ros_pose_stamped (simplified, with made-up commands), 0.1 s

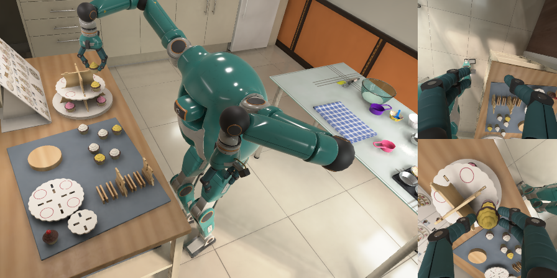R 344 -456 216, 1 0 -100, -78 63 -1, 38, tips 0 -28 146, 12 26 146, -12 27 146. L 298 380 288, 1 1 -100, 100 1 1, 60, tips 0 39 145, 12 -38 146, -12 -37 146. Base. Camera 721 754 981, -50 -53 -69, -80 58 13
right_pose: {position: {x: 0.3442, y: -0.4557, z: 0.2157}, orientation: {x: -0.430, y: 0.903, z: -0.002, w: 0.004}}
right_gripper: {position: 0.0378}
right_thumb: {thumb_x: 0.0000, thumb_y: -0.0284, thumb_z: 0.1456}
right_index: {index_x: 0.0115, index_y: 0.0260, index_z: 0.1464}
right_middle: {middle_x: -0.0115, middle_y: 0.0270, middle_z: 0.1462}
left_pose: {position: {x: 0.2980, y: 0.3802, z: 0.2876}, orientation: {x: -0.705, y: -0.709, z: -0.004, w: 0.000}}
left_gripper: {position: 0.0595}
left_thumb: {thumb_x: 0.0000, thumb_y: 0.0389, thumb_z: 0.1454}
left_index: {index_x: 0.0115, index_y: -0.0380, index_z: 0.1464}
left_middle: {middle_x: -0.0115, middle_y: -0.0374, middle_z: 0.1464}
base: {forward: 0.0000, left: 0.0000, turn_left: 0.000}

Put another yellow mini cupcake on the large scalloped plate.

right_pose: {position: {x: 0.3423, y: -0.5053, z: 0.2317}, orientation: {x: -0.397, y: 0.918, z: -0.005, w: 0.002}}
right_gripper: {position: 0.0345}
right_thumb: {thumb_x: 0.0000, thumb_y: -0.0265, thumb_z: 0.1452}
right_index: {index_x: 0.0115, index_y: 0.0254, index_z: 0.1464}
right_middle: {middle_x: -0.0115, middle_y: 0.0252, middle_z: 0.1458}
left_pose: {position: {x: 0.2981, y: 0.3802, z: 0.2876}, orientation: {x: -0.705, y: -0.709, z: -0.005, w: 0.001}}
left_gripper: {position: 0.0600}
left_thumb: {thumb_x: 0.0000, thumb_y: 0.0386, thumb_z: 0.1456}
left_index: {index_x: 0.0115, index_y: -0.0385, index_z: 0.1466}
left_middle: {middle_x: -0.0115, middle_y: -0.0377, middle_z: 0.1464}
base: {forward: 0.0001, left: -0.0001, turn_left: 0.000}
